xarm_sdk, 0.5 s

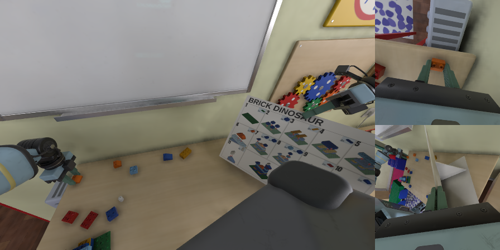R 288 -553 320, 43 59 -68, 32 -81 -49, 3. L 657 279 21, -1 -1 -100, 94 -33 -1, 31. Base. Camera 177 -40 566, 67 -36 -65, -47 -88 0
right.set_servo_cartesian([288.4, -553.2, 320.1, -144.1, -32.5, 0.5])
right.set_gripper_position(21)
left.set_servo_cartesian([657.0, 278.9, 21.2, -179.7, 0.5, 70.9])
left.set_gripper_position(237)
base.move(0.0, 0.0, 0.0)

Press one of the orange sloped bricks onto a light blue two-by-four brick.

right.set_servo_cartesian([288.1, -553.4, 320.5, -143.7, -32.4, 0.3])
right.set_gripper_position(0)
left.set_servo_cartesian([651.8, 279.6, 30.2, -179.7, 0.5, 67.9])
left.set_gripper_position(0)
